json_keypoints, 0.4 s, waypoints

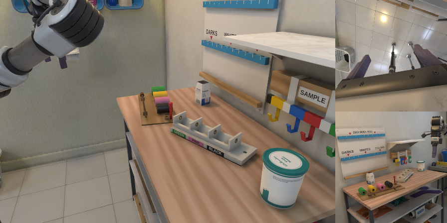R 464 112 1124, 5 7 -100, 16 -98 -6, 110. Base. Camera 240 -803 1307, 57 71 -42, 77 -64 -3
{"arm": {"points": [457.5, 102.9, 1243.8, 453.6, 175.8, 1128.5, 474.6, 47.8, 1120.1]}, "base": [0.0, 0.0, 0.000]}

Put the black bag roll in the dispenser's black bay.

{"arm": {"points": [463.6, 98.4, 1240.3, 465.4, 171.9, 1125.3, 484.5, 43.6, 1117.1]}}
